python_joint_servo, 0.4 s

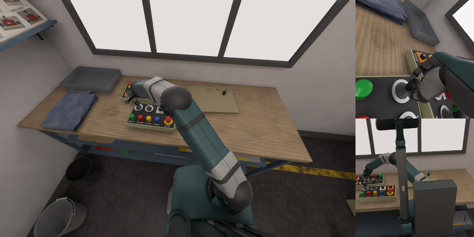R joints -46 51 70 21 0, 554 530 114, 1 0 -100, 70 72 0, 11, tips 4 27 123, 20 61 125, 6 44 69. Torso joints 607. Base. Camera 11 181 747, 57 5 -82, 9 -100 0
arm.servo_j([-0.799, 0.890, 1.227, 0.373, -0.003])
arm.gripper.move(0.011)
arm.move_thumb(0.004, 0.027, 0.123)
arm.move_index(0.020, 0.061, 0.125)
arm.move_middle(0.006, 0.044, 0.069)
torso.move(0.607)
base.move(0.000, 0.000, 0.000)

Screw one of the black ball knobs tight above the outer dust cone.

arm.servo_j([-0.789, 0.887, 1.229, 0.373, -0.001])
arm.gripper.move(0.010)
arm.move_thumb(0.017, 0.025, 0.124)
arm.move_index(0.014, 0.066, 0.125)
base.move(0.000, 0.000, 0.001)
